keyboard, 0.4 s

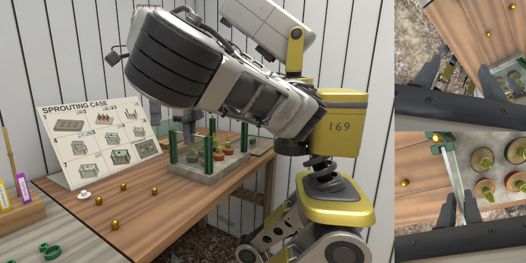R -32 217 732, 0 100 1, 61 0 79, 15. L -99 95 515, 0 100 0, -13 0 99, 64. Base. Camera 1156, -1 25 97, 100 2 0

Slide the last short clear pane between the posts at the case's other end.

R> r21
